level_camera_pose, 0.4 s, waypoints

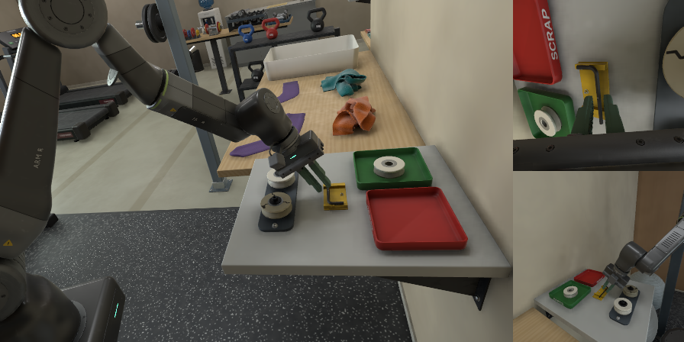R 72 429 594, 49 87 -9, -85 50 15, 14. Camera 467, -10 52 85, 98 19 0
R518607398549587491415550515014

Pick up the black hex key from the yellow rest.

R521612398549587491415550515014
